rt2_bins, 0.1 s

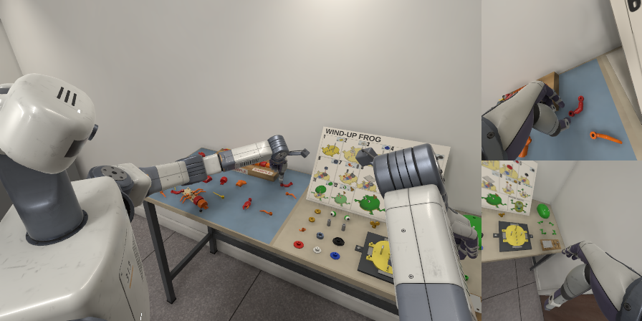R 633 -129 289, 0 0 -100, 100 0 0, 96, tips 15 -12 123, 21 106 124, 4 106 125, -13 107 122, -28 104 102. L 668 541 44, 0 0 -100, -47 -88 0, 13, tips 15 -27 124, 15 -66 125, 7 -44 74, -10 -40 66, -22 -39 59. Base. Camera 228 -386 685, 24 85 -48, 96 -29 -3

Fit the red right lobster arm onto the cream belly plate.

0 128 128 128 128 128 128 0 128 128 128 128 128 128 128 128 128 128 128 128 128 128 128 131 127 124 128 128 128 221 128 128 128 128 128 128 128 128 128 128 128 128 128 128 128 128 128 128
